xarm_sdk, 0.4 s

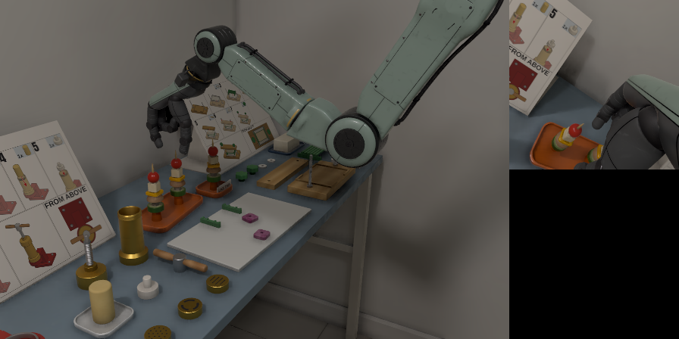R 706 3 217, 0 0 -100, 99 -10 0, 34, tips 19 19 149, 20 93 150, 8 52 90, -13 49 80. Camera 38 876 577, 43 -83 -36, -89 -46 0
arm.set_servo_cartesian([705.8, 3.4, 216.7, -179.9, -0.1, 84.1])
arm.set_gripper_position(252)
arm.move_thumb(19.3, 19.2, 148.7)
arm.move_index(19.8, 92.7, 149.5)
arm.move_middle(7.9, 52.2, 89.8)
arm.move_ring(-13.3, 48.8, 79.5)

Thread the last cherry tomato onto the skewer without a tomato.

finish()
